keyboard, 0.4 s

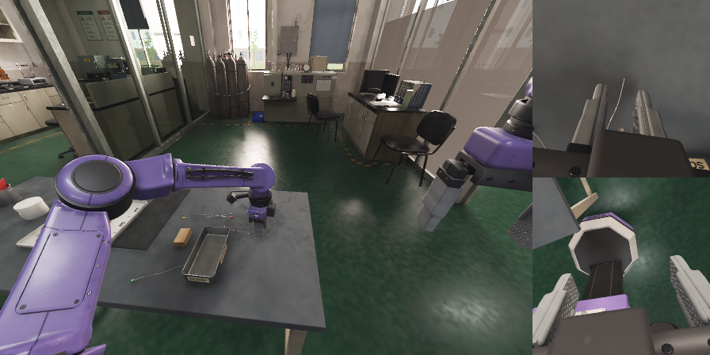R 273 189 175, 0 100 0, 96 0 -27, 94. L -18 495 444, 0 100 0, -23 0 -97, 28. Base. Camera 532, 0 54 84, 100 0 0

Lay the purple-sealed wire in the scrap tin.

L> a3 f9 e1 x17
